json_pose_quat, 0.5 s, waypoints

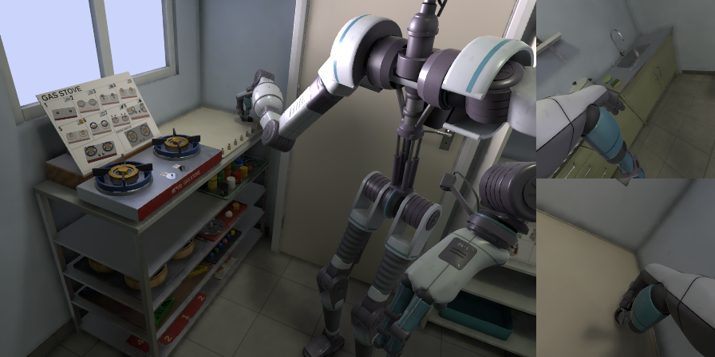R -58 -995 63, 0 -1 -100, 14 -99 1, 6, tips 21 44 153, 29 70 154, 6 71 154. L 519 422 293, 0 0 -100, -100 0 0, 119, tips 22 14 152, 30 -130 154, 6 -130 154. Base. Camera 956 575 755, -53 -68 -50, -81 58 7
{"right": {"position": [-0.058, -0.995, 0.063], "rotation": [0.004, 0.998, 0.069, 0.000], "gripper": 0.006, "thumb": [0.021, 0.044, 0.153], "index": [0.029, 0.070, 0.154], "middle": [0.006, 0.071, 0.154]}, "left": {"position": [0.519, 0.422, 0.293], "rotation": [0.000, -0.707, 0.707, 0.000], "gripper": 0.119, "thumb": [0.022, 0.014, 0.152], "index": [0.030, -0.130, 0.154], "middle": [0.006, -0.130, 0.154]}, "base": [0.000, 0.000, 0.000]}

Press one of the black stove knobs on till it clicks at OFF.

{"right": {"position": [0.089, -0.881, 0.123], "rotation": [0.001, 0.995, -0.099, -0.002], "gripper": 0.000, "thumb": [0.025, 0.070, 0.142], "index": [0.029, 0.053, 0.147], "middle": [0.006, 0.063, 0.150]}, "left": {"position": [0.520, 0.422, 0.292]}}
